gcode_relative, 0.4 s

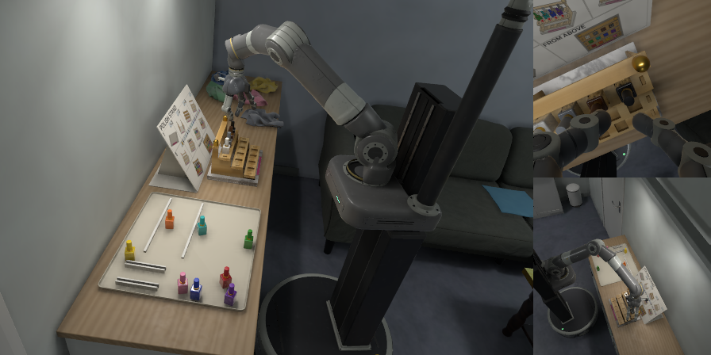R 452 -520 998, -4 -6 -100, -60 -80 7, 23, tips 0 -24 176, 30 106 170, 0 22 178, -30 107 170. Base. Camera 558 920 1687, -16 -81 -57, -99 10 13

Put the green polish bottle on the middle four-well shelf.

G91 G1 X-8.4 Y99.8 Z-2.6 A0.1 B-0.1 C0.4 S24.1
M100 (index) 0.0 10.0 -7.5
M100 (ring) 0.0 6.5 -5.5
